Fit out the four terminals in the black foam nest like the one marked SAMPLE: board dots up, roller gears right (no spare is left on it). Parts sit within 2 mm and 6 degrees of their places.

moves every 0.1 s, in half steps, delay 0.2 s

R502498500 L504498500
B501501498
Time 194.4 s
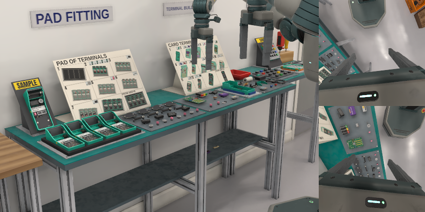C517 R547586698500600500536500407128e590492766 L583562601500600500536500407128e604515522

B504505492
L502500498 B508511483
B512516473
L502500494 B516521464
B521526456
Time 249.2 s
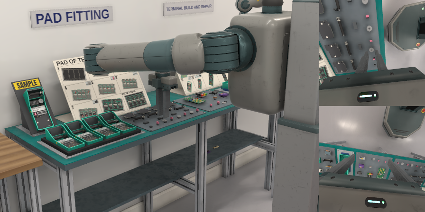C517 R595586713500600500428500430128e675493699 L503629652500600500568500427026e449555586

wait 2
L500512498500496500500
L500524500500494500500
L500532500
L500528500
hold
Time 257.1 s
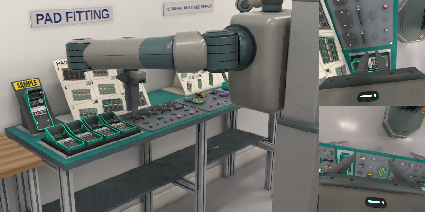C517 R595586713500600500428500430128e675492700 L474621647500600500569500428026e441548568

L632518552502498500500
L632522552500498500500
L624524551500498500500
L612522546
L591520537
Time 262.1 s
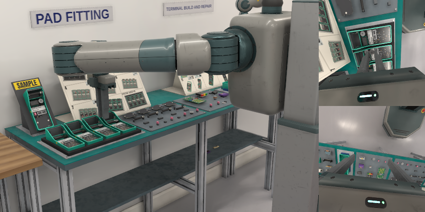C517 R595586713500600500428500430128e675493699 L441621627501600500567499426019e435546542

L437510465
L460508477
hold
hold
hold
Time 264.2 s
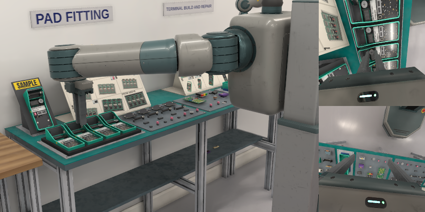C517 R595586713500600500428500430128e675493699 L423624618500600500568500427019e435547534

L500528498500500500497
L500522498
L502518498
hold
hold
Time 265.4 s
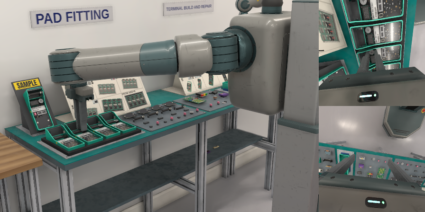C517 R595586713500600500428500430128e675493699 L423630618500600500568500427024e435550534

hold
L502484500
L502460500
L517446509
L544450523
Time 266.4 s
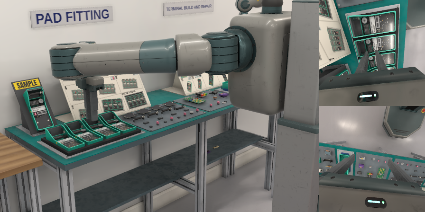C517 R595586713500600500428500430128e675493699 L435621625500600500568500427026e435547539

L630496570
L630498568
L630500570500502498500
L630500570
L630504570
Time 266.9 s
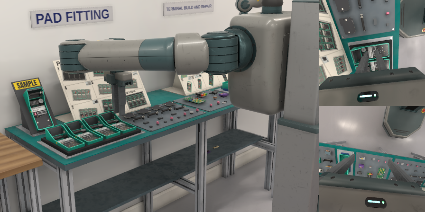C517 R595586713500600500428500430128e675493699 L461621639500600499568500427026e437547556

L630506568
L628508568502500500500
L628508568
L628510568e561508610
L628512568502502500500
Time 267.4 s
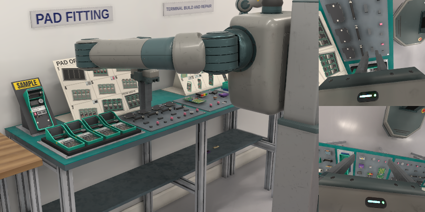C517 R595586713500600500428500430128e675493699 L487622654500600499567499426026e444549578

L628514568
L628514570
L628516568
L621518565
L611518558
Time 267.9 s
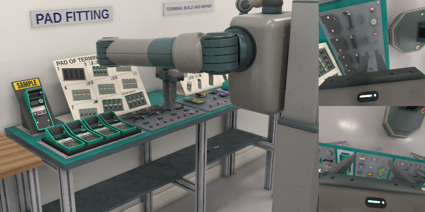C517 R595586713500600500428500430128e675493699 L513625668500600500567500426026e458551600

L590516547
L567512535
L542508521
hold
hold
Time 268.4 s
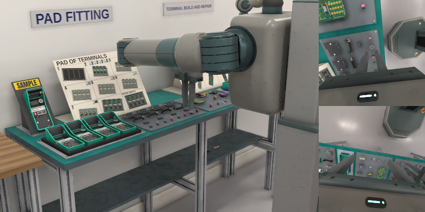C517 R595586713500600500428500430128e675493699 L532628679500600499567500426026e474554616

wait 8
L500498496
hold
hold
hold
L500512500500506500500
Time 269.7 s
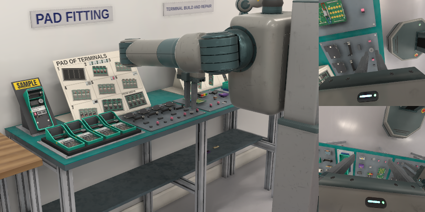C517 R595586713500600500428500430128e675493699 L534629680500600500567500426026e476555617

L498524500500512500500
L500532500500512500500
L500528498
hold
L500508498
hold
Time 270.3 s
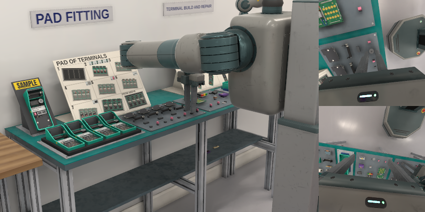C517 R595586713500600500428500430128e675493699 L534633680500600500563500422026e477557617

hold
hold
L500498498500500500490
hold
hold
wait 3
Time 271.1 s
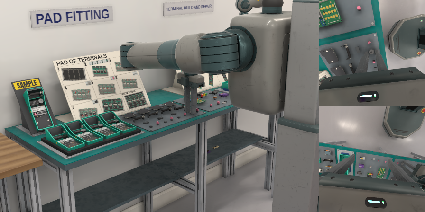C517 R595586713500600500428500430128e675493699 L534635680500600500562500422026e477558617

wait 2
L500496498
L500484498500500500496
L496472494
L473464482
L445464464
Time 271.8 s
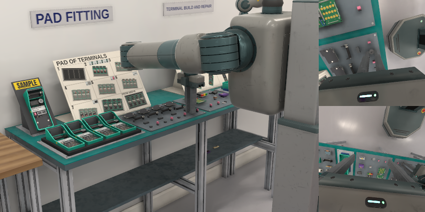C517 R595586713500600500428500430128e675493699 L534634680500600500562500422019e477558617

L416468446
L394474432500498498500
L384478427
L380480423500496500500
L380480423
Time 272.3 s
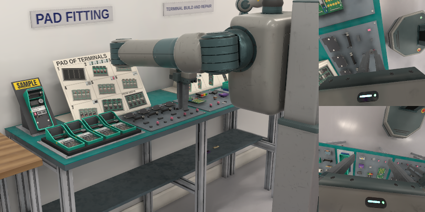C517 R595586713500600500428500430128e675493699 L522628673500600500562500422019e467554609

L378482423
L378482423498498500500
L378484423
L378486423
L378486423500498500500
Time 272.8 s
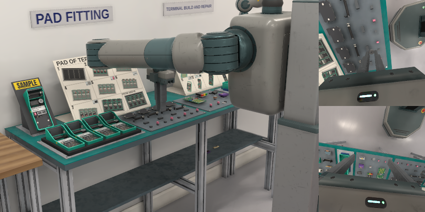C517 R595586713500600500428500430128e675493699 L498624658500600501564500423019e450551588

L378488423e458486393
L378488423500496502500e464486394
L378492423e470486398
L378492423e474488396
L378494423500498500500
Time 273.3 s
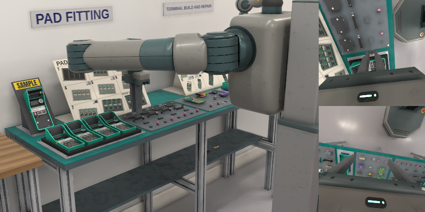C517 R595586713500600500428500430128e675493699 L473622643501600501565500424019e439548565

L378496421
L378496421498498500500
L378498423
L378498423500498502500
L378500423500496502500
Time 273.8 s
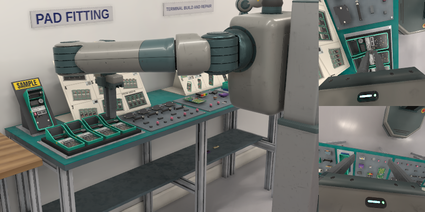C517 R595586713500600500428500430128e676493699 L448621628501600500566500425019e435547544

L378502423
L380504425e502498444
L388506430e502498454
L403508437e502500468
L426510452500498502500e502504476
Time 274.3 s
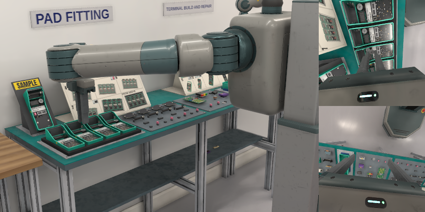C517 R595586713500600500428500430128e675493699 L424621613501600500567500426019e435547529

L449510466e501504488
L472506480e500502498
L487502491
hold
hold
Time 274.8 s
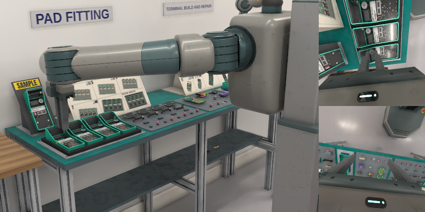C517 R595586713500600500428500430128e675493699 L409624604500600500568500427019e435547523

hold
hold
hold
L502498500
hold
L502498500
L502498500
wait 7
L502508500
L502516500
L502526500
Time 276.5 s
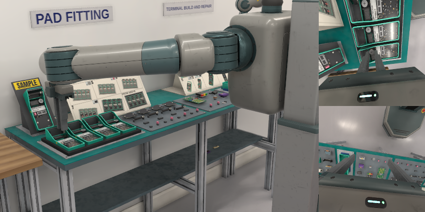C517 R595586713500600500428500430128e675492699 L408624604500600500568500427019e435547523

L502526498
L502524498
L502516498
hold
hold
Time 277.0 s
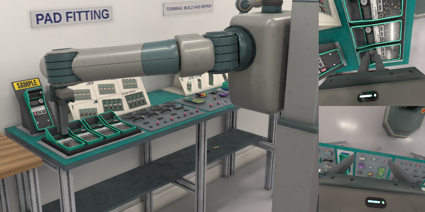C517 R595586713500600500428500430128e675492699 L408628604500600500568500427019e435549524

hold
L502500498
hold
hold
hold
L500498500500500500510
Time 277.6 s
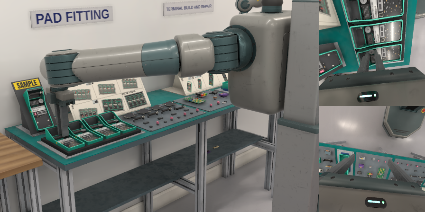C517 R595586713500600500428500430128e675492699 L409630604500600500568500427019e435549524

L500498500500500500507
hold
hold
L502494498
L502472498
L506450502
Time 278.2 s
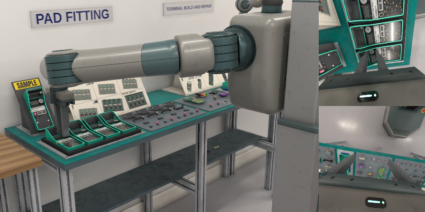C517 R595586713500600500428500430128e675492699 L408630604500600500568500427029e435549524

L529446514
L560458525
L591474541
L612482552e497490536
L623486557
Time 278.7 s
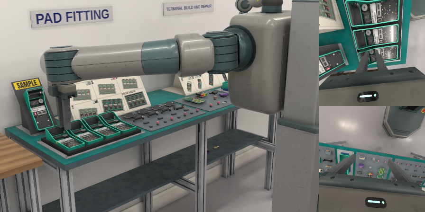C517 R595586713500600500428500430128e675492699 L412623606500600500568500427026e435547524

L629490558
L631494558500500498500
L631498560
L629500560
L629502558
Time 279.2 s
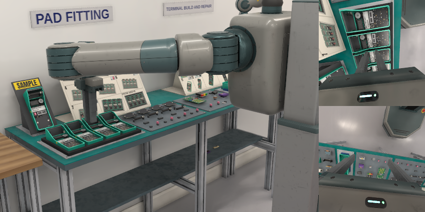C517 R595586713500600500428500430128e675493699 L436620617499600500568501427026e434545532

L629506558e509506590
L629510556
L629512558
L629514558
L629516558
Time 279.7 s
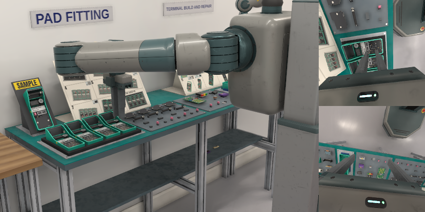C517 R595586713500600500428500430128e675493699 L461621629500600500568500427026e436547549

L627518556
L616518551
L602518544e537518591
L577516534e529512568
L554512522
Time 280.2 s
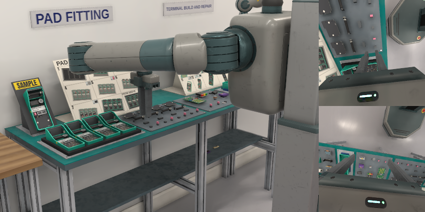C517 R595586713500600500428500430128e675493699 L487625641500600500568500427026e441551570

L531508512
hold
hold
hold
hold
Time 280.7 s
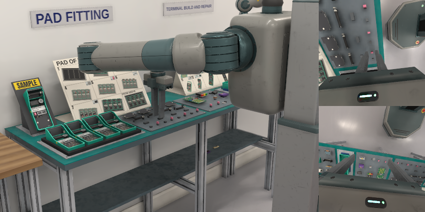C517 R595586713500600500428500430128e675493699 L498627647500600500568500427026e446552580

hold
hold
hold
hold
L498498496
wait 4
L500512498500490500492
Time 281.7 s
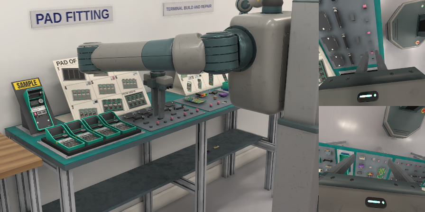C517 R595586713500600500428500430128e675493699 L498627647500600500568500427026e446552580

L498526500500484500500
L498534500500484500500
L498530500
L500520498
hold
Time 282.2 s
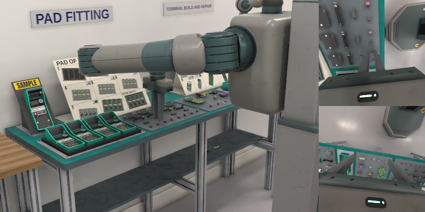C517 R595586713500600500428500430128e675493699 L498631647500600500573500432018e446555580

hold
hold
hold
L500498498500500500490
hold
hold
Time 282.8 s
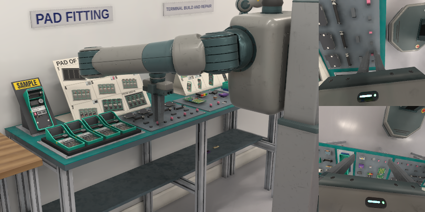C517 R595586713500600500428500430128e675493699 L498633647500600500574500432018e446556580

hold
L500492498
L500478498
L487468493
L463466483500502500500
L436470473
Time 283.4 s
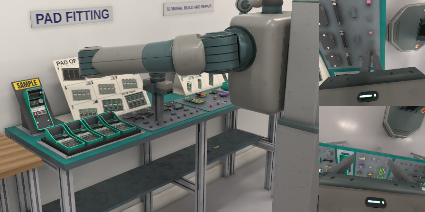C517 R595586713500600500428500430128e675493699 L498632647500600500574500432010e446556580

L411474463500504500500
L396476458500506500500
L390480456500506500500
L388484454500506500500
L388492454500506500500e478486421
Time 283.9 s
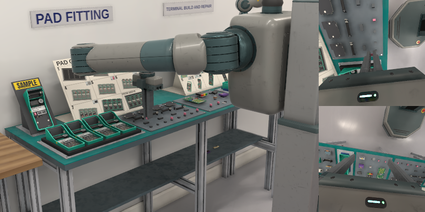C517 R595586713500600500428500430128e675493699 L485627642500600500572500431010e441552569

L392498456e483490429
L401504459500504500500e487496439
L419508466500504500500e490496449
L440508475e493498464
L463506483e496500480
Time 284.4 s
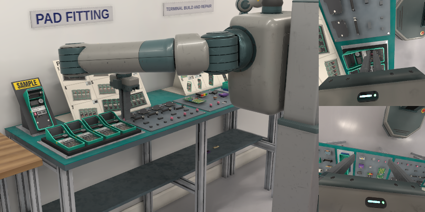C517 R595586713500600500428500430128e675493699 L463625634501600500569499428010e437549553

Le500504494
L494498496500500502500
hold
hold
hold
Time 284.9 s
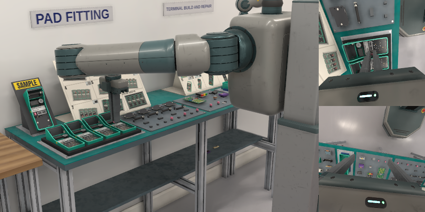C517 R595586713500600500428500430128e675493699 L455626631501600500568499427010e436549548

hold
L500498498
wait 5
L502506498
L502514500
L502520500500502500500
L502522500
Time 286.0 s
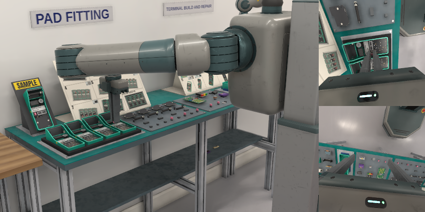C517 R595586713500600500428500430128e675493699 L455627631500600500568500427010e436549548

L502518498
L502514498
hold
L500502498
hold
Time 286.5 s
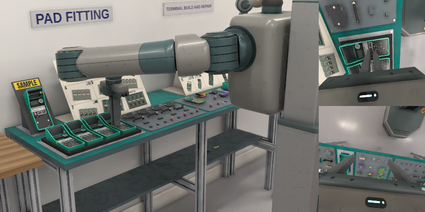C517 R595586713500600500428500430128e675493699 L455631631500600500568500427010e436551549

hold
L500498498500500500508
hold
hold
hold
L500488498
